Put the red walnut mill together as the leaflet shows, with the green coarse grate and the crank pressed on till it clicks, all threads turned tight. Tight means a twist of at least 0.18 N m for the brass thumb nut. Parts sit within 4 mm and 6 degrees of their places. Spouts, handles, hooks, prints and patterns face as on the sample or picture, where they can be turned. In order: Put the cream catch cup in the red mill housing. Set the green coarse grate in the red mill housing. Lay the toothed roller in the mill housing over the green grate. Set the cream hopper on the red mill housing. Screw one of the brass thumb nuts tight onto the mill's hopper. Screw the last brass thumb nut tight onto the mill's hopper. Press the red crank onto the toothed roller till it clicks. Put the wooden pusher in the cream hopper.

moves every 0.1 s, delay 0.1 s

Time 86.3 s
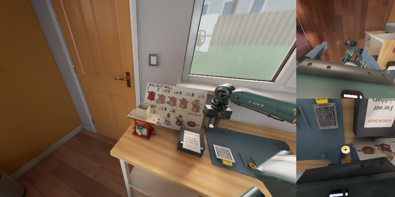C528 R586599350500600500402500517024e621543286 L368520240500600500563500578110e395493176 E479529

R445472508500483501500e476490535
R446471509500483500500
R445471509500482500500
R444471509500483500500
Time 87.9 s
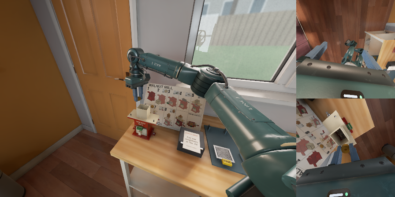C528 R484564366500600499433499426024e546527328 L368520240500600500563500578110e395494176 E479529

R478534504501500501500
R489526503
R495517502
R499507501
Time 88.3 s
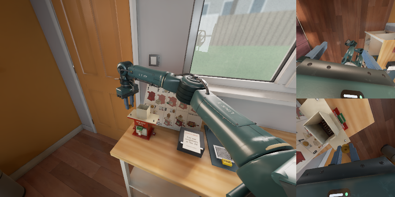C528 R473578368500600499434499425024e536533327 L368520240500600500563500578110e395494176 E479529

hold
hold
R502505499
R503511498
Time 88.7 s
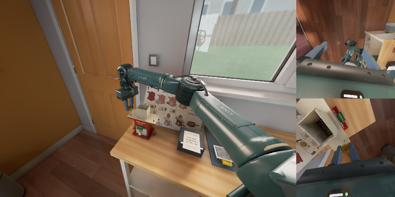C528 R473580368500600499434499425024e536534328 L368520240500600500563500578110e395494176 E479529

R504515499500500499500
R503515499
R502513499
R501510499
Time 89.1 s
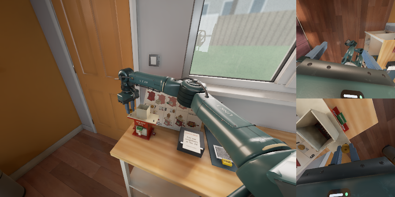C528 R474585368501600499434500425024e537537328 L368520240500600500563500578110e395494176 E479529

R500507500
R500506500
hold
hold
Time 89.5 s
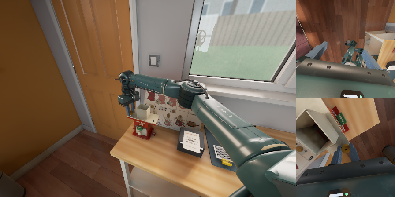C528 R474587368500600500434500425024e538538329 L368520240500600500563500578110e395494176 E479529

R500502500
R500498500
R500497501
R499498501
R499500500
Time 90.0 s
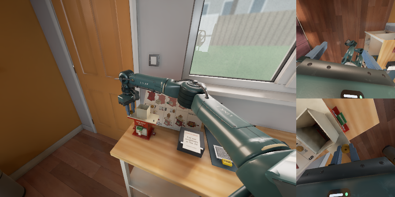C528 R475587368501600499434500425024e538537328 L368520240500600500563500578110e395494176 E479529

R499502500
R500504500
R500505500
R500504500
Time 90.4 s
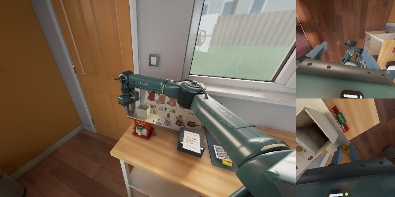C528 R474588368501600499434500425024e538538328 L368520240500600500563500578110e395494176 E479529

hold
hold
hold
R500500500501525500500
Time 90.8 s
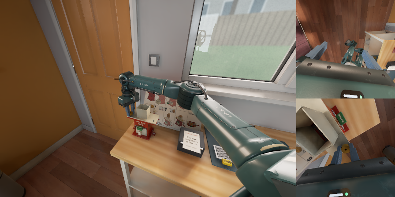C528 R474589368501600499434500425024e538538328 L368520240500600500563500578110e395494176 E479529

R500500500501550500500
R500501500501558500500
R500501500501558500500
R500501500501560500500
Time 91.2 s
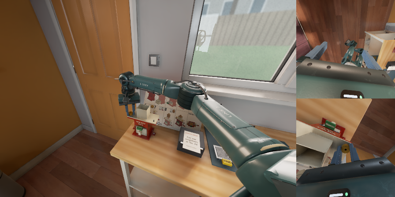C528 R474589368500600499404500473024e538538328 L368520240500600500563500578110e395494176 E479529

R500501500501561500500
R500501500501560500500
R500501500501560499500
R500501500501560499500e498497500
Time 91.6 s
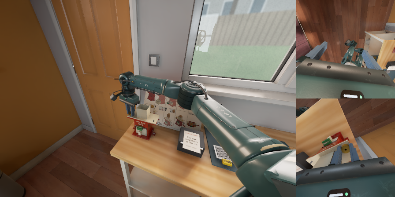C528 R474589368500600499426500567024e538538328 L368520240500600500563500578110e395494176 E479529

R500501500501560499500
R500501500501560499500
R500501500501560499500
R500501500501559499500
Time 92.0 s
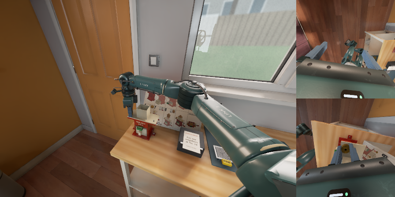C528 R474589368500600499507501600024e538538328 L368521240500600500563500578110e395494176 E479529

R500501500501560499500
R500501500501560499500
R500501500501561499500
R500501500501560499500e500496499
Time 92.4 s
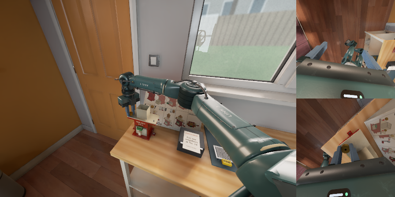C528 R474589368500600500582500557024e538538328 L368521240500600500563500578110e395494176 E479529

R500501500501559499500
R500501500501559499500
R500501500501560499500
R500501500501560499500
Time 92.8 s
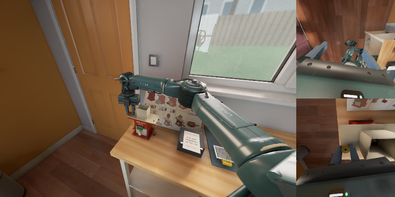C528 R474589368500600500596500471024e538537328 L368520240500600500563500578110e395494176 E479529

R500501500501559499500
R500501500501560499500
R500501500500559500500
R500501500500560500500
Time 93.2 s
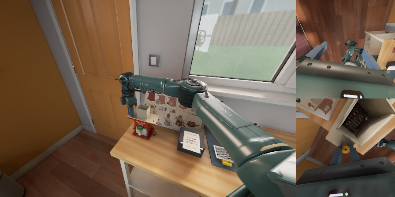C528 R474589368500600500538500408024e538536328 L368520240500600500563500578110e395494176 E479529

R500501500500557500510e500494499
R500501500500535500509
hold
R500499500500502500500
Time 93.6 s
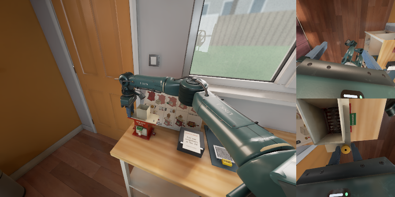C528 R474590368500600500475500403033e538534328 L368520240500600500563500578110e395494176 E479529

R500499500500496500500
R500499500500475500500
R499499500500453500500
R500500500500442500500
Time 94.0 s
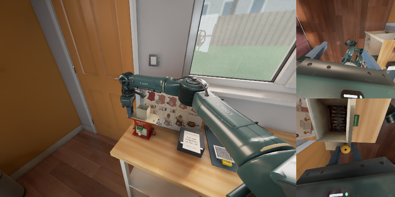C528 R474589368500600500498500400033e538534328 L368520240500600500563500578110e395494176 E479529

R500500500500440500500
R500500500500441500500
R500500500500440499500
R500500500500439499500
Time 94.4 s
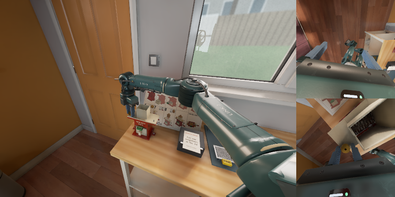C528 R474589368500600500577500436033e538535328 L368520240500600500563500578110e395494176 E479529

R500500500499440500500
R500500501499440500500
R500500501500440500500
R500500500500440500500
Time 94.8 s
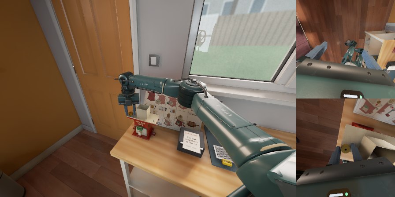C528 R474589368501600500598499521033e537536328 L368520240500600500563500578110e395494176 E479529

R500500499500441500500
R500500500499440500500
R500500500499440500500
R500500500500440500500
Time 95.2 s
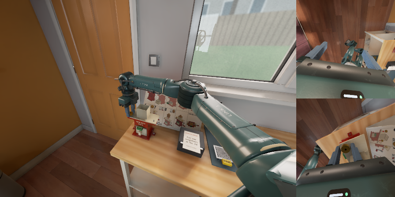C528 R474589368501600499545500589033e537537328 L368520240500600500563500578110e395494176 E479529

R500500500500439500500
R500500500500440500500
R500500500500440500500
R500500500499440500500
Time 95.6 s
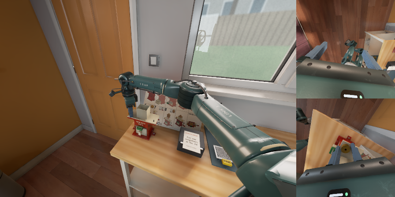C528 R474589368501600500458500591033e538538328 L368520240500600500563500578110e395494176 E479529

R500500500499440500500
R500500500500441500500
R500500500500441500500
R500500500500441500500
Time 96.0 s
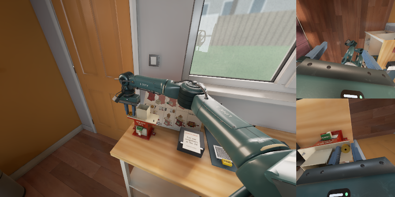C528 R474589368500600500403500524033e538538328 L368520240500600500563500578110e395494176 E479529

R500500500500444500486
R500500500500465499500
R500500500500487499500
hold
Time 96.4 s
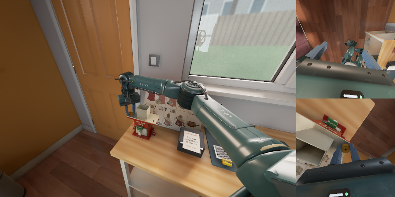C528 R474589368500600500408500461026e538538328 L368520240500600500563500578110e395494176 E479529

R500500500500504500500
R500501500500525500492
R500501500500547500500
R500501500500558500500
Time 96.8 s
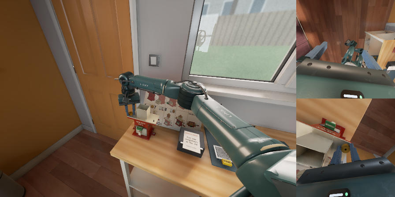C528 R474589368500600500401500484025e538538328 L368520240500600500563500578110e395494176 E479529

R500501500500560500500
R500501500500560500500
R500501500500560500500
R500501500501560500500
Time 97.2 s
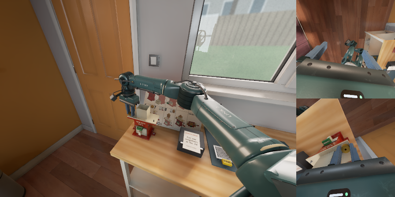C528 R474589368501600500426501567025e538538328 L368520240500600500563500578110e395494176 E479529

R500501500501560500500
R500501500501560500500e500495500
R500501500501560500500
R500501500501561500500
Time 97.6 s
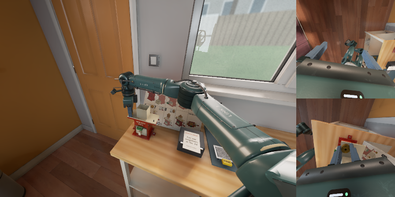C528 R474589368500600499506501600025e538537328 L368520240500600500563500578110e395494176 E479529

R500501500501560500500
R500501500501559499500
R500501500501560499500
R500501500501560499500
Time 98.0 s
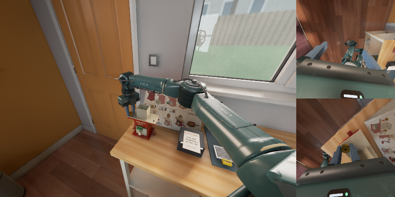C528 R474589368500600499582500557025e538537328 L368520240500600500563500578110e395494176 E479529

R500501500501560499500
R500501500501560499500
R500501500501560499500
R500501500500560499500
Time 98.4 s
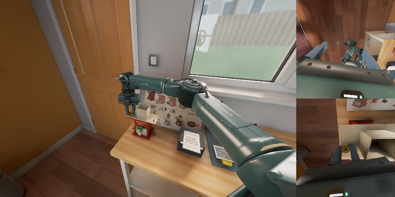C528 R474589368500600500596500471025e538536328 L368520240500600500563500578110e395494176 E479529

R500501500500560499500
R500501500500560499500
R500501500500560499500
R500501500500560499500
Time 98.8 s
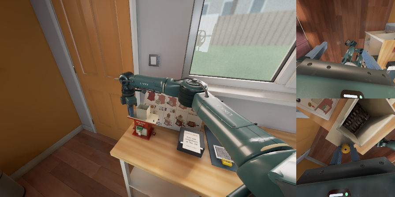C528 R474589368500600500537500407025e538536328 L368520240500600500563500578110e395494176 E479529

R500501500500556500500
R500501500500535500500
hold
R500501500500502500500
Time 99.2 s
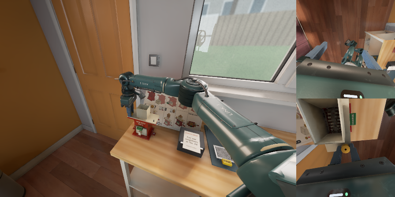C528 R474589368500600500474500403025e538535328 L368520240500600500563500578110e395494176 E479529

hold
hold
R500501500500499500510
R500501500500499500507
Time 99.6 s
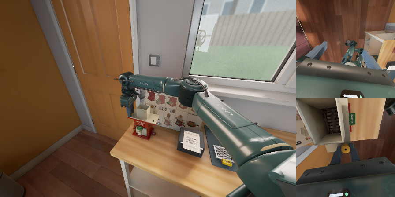C528 R474589368500600500473500404025e538535328 L368520240500600500563500578110e395494176 E479529

hold
hold
R500499500500496500500
R500499500500477500500
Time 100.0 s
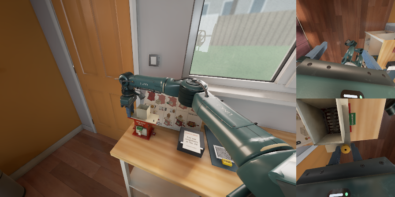C528 R474589368500600500474500403032e538535328 L368520240500600500563500578110e395494176 E479529

R500500500500456500500
R500500500500447500500
R500500500500445500500
R500500500500445499500
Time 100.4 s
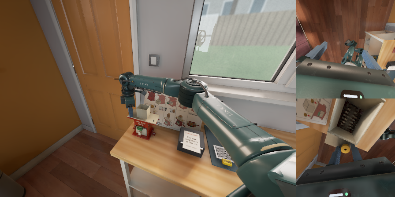C528 R474589368500600500537500407032e538536328 L368520240500600500563500578110e395494176 E479529

R500500501500444499500
R500500500499445500500
R500501500499445500500
R500500500500445500500
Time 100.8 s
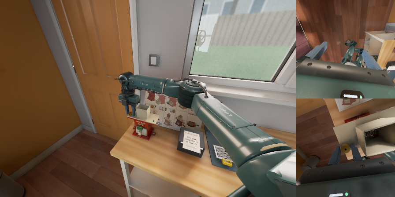C528 R474589368501600500594499465032e538537328 L368520240500600500563500578110e395494176 E479529

R499500500500444500500
R500500500500444500500
R500500500500444500500
R500500500500445500500
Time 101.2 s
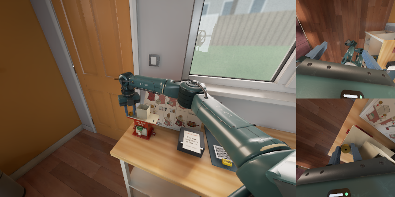C528 R474589368501600500589499546032e538537328 L368520240500600500563500578110e395494176 E479529

R500500500499445500500
R500500500499444500500
R500500500500444500500
R500500500500444500500
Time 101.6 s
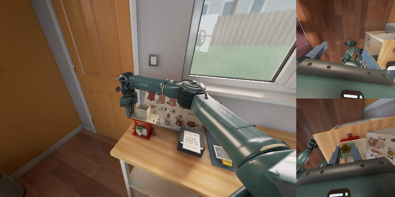C528 R474589368501600500526500597032e538538328 L368520240500600500563500578110e395494176 E479529

R500500500500444500500
R500500500500445500500
R500500500500445500500
R500500500499445500500
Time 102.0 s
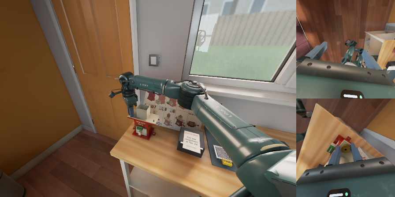C528 R474589368500600500446500584032e538538328 L368520240500600500563500578110e395494176 E479529

R500500500499444499500
R500500500500444499500
R500500500500444500500
R500500500499445500500
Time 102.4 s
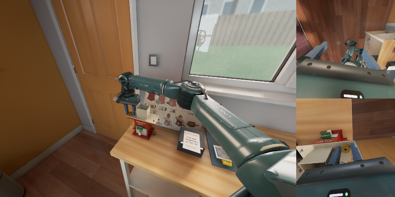C528 R474589368501600500401501516032e537538328 L368520240500600500563500578110e395494176 E479529

R500500500499444500500
R500500500500444500500
R500500500500448500500
R500500500500467500500
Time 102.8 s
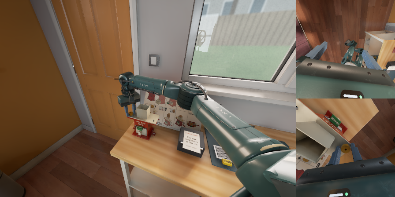C528 R474589368501600500422500438032e538539328 L368520240500600500563500578110e395494176 E479529

hold
hold
R500500500500500500486
hold
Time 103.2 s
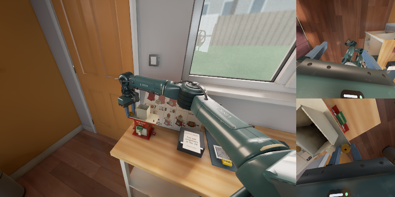C528 R474589368501600500435500424032e538539328 L368520240500600500563500578110e395494176 E479529

hold
hold
R500500500500504500500
R500500500500523500494
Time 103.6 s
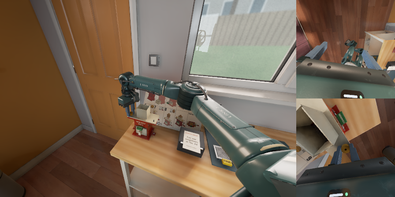C528 R474589368501600500435500424024e538539328 L368520240500600500563500578110e395494176 E479529

R500500500500544500500
R500500500500554500500
R500500500500555500500
R500500500501556500500e500495500
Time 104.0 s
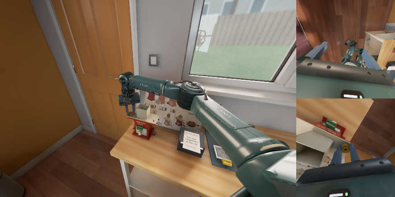C528 R474589368501600500405501469024e538539328 L368520240500600500563500578110e395494176 E479529

R500500500501556500500
R500500500501556500500
R500500500501556500500
R500500500501555500500
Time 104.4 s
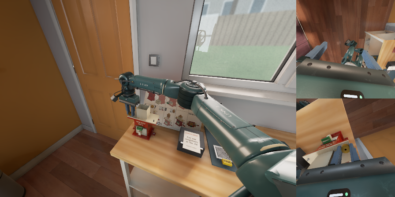C528 R474589368501600499419501558024e538538328 L368520240500600500563500578110e395494176 E479529

R500500500501555500500
R500500500501556500500
R500500500501556500500
R500500500501556499500
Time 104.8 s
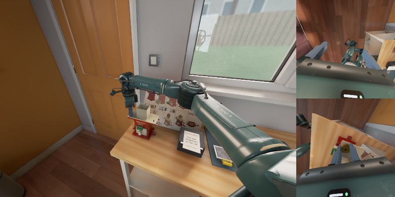C528 R474589368500600499489501599024e538538328 L368520240500600500563500578110e395494176 E479529

R500500500501555499500
R500500500501555499500
R500500500501555499500
R500500500501555499500
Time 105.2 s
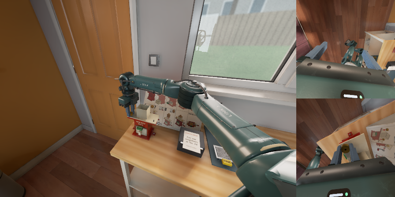C528 R474589368500600499566501575024e538537328 L368520240500600500563500578110e395494176 E479529

R500500500501555499500
R500499500501556499500
R500499500501556499500
R500499500500555499500
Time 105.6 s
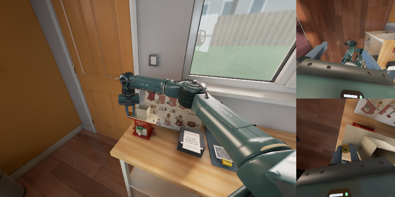C528 R474589368500600500600500502024e538537328 L368520240500600500563500578110e395494176 E479529

R500499500500555499500
R500499500500556499500e498494499
R500499500500556499500
R500500500500498500500
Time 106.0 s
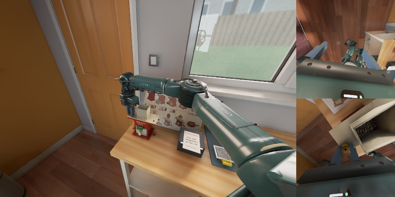C528 R474590368500600500569500428024e538537328 L368521240500600500563500578110e395494176 E479529

hold
hold
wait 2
R500500500500502500500
R500500500500505500500
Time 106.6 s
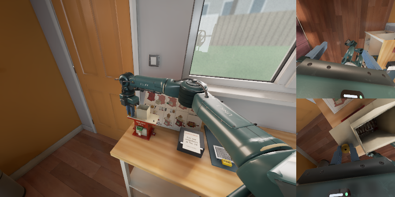C528 R474590368500600500577500436024e538536328 L368521240500600500563500578110e395494176 E479529

R500500500500505500500
hold
hold
R500500500500502500511
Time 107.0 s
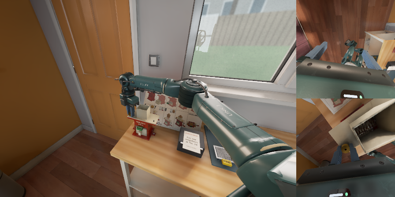C528 R474590368500600500575500433024e538536328 L368521240500600500563500578110e395494176 E479529

hold
hold
hold
R500497500
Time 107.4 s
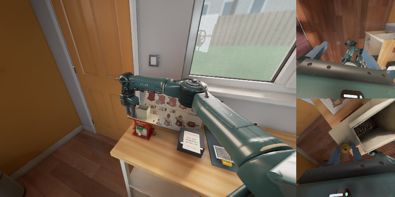C528 R474590368500600500574500432035e538536328 L368521240500600500563500578110e395494176 E479529

R500493500
R500484500
R500473500
R502464500500498500500
